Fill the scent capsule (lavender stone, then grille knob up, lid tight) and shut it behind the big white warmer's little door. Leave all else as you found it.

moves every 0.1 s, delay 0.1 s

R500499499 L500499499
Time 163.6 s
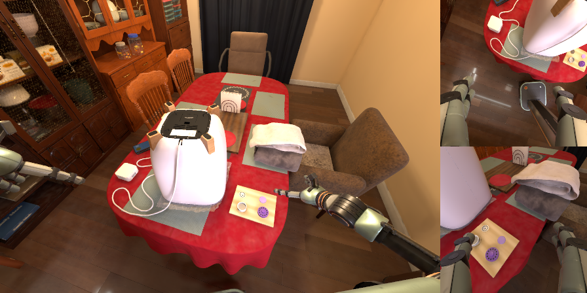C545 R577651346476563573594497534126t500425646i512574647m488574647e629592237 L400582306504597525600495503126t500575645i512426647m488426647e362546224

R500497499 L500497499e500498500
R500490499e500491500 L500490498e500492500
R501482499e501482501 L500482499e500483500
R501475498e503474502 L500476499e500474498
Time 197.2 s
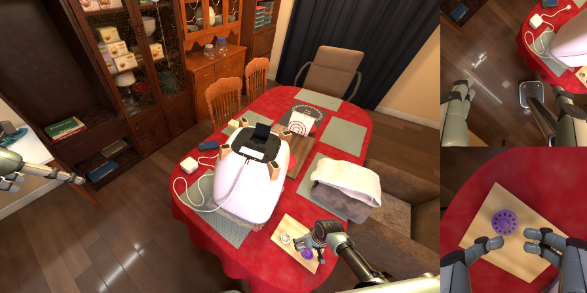C545 R599716305500600500400500504028t500477630i512522631m488522630e600620235 L400582306504597525600495503126t500575645i512426647m488426647e362546224

hold
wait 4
R503503497
R507507495
R510512492
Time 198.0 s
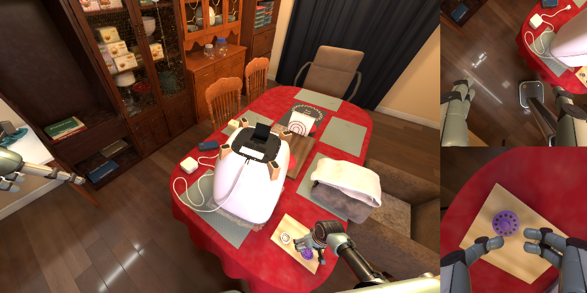C545 R601718304500600500400500505028t500477630i512522631m488522630e600620235 L400582306504597525600495503126t500575645i512426647m488426647e362546224

R511515491
R508516493
R504513496
R501508499
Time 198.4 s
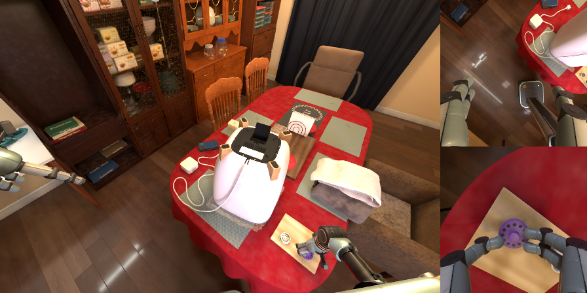C545 R603724302500600500400500505028t500477630i512522631m488522630e599621236 L400582306504597525600495503126t500575645i512426647m488426647e362546224

R501504499
hold
hold
R501501499t500504500i500495500m500496501
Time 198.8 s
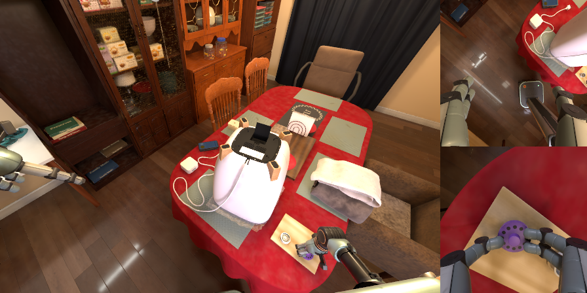C545 R604725302500600500400500505028t500477630i512522631m488522630e599621237 L400582306504597525600495503126t500575645i512426647m488426647e362546224

Rt500505500
Ri500495500m500495500
Rt500503500i500495500m500495500
Rt500502500i500495500m500495500
Rt500503500i500495500m500495500
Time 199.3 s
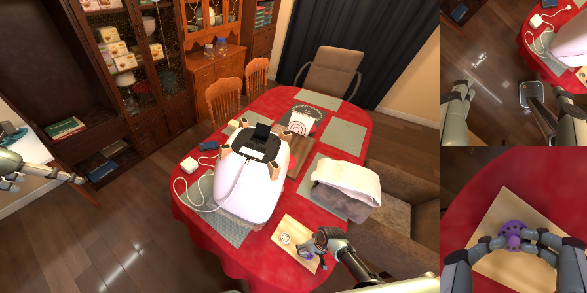C545 R604725302500600500400500505017t500482630i512516631m488516631e599621237 L400582306504597525600495503126t500575645i512426647m488426647e362546224

Rt500503500i500495500m500495500
Rt500504500i500495500m500495500
Rt500504500i500498500m500495500
Rt500500499m500499499
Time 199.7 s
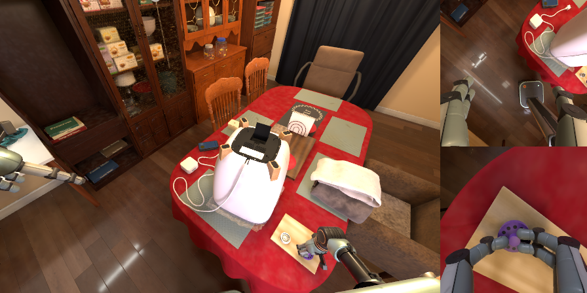C545 R604725302500600500400500505010t500485630i512512631m488512631e599621237 L400582306504597525600495503126t500575645i512426647m488426647e362546224

Rt500502498i500498498m500498498
Rt500505496i500496497m500496497
Ri500495498
Rt500506497m500495498
Ri500495498
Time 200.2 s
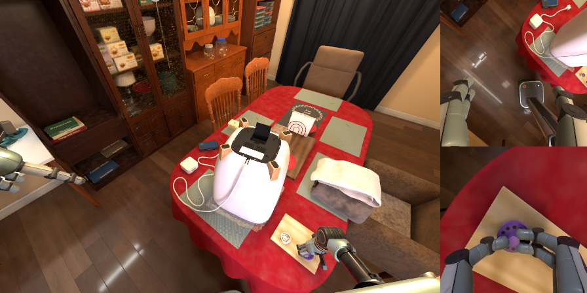C545 R604726302500600500400500505009t500485629i512511630m488511630e598621237 L400582306504597525600495503126t500575645i512426647m488426647e362546224

hold
R501500499
hold
R501499499
R500497499
R498493500
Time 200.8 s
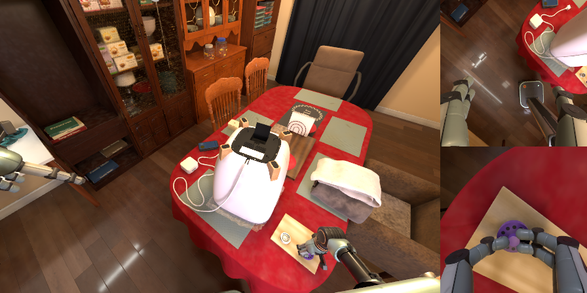C545 R604725302500600500400500505009t500485629i512512630m488512631e599621236 L400582306504597525600495503126t500575645i512426647m488426647e362546224

R496489503501499500500
R493486505501498500500
R490485507500496500500
R487487509500493500500
